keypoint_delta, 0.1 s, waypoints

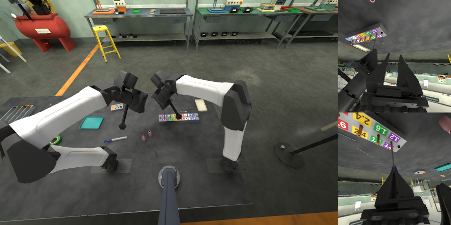R -37 525 438, -36 87 33, -66 1 -75, 2. L -154 478 389, 31 80 52, -85 -1 52, 26. Head 0 52. Camera 638, 0 79 62, 100 0 0

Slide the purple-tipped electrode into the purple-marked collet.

R500507500497500497503500503 L500500500504500496496500501 E500498
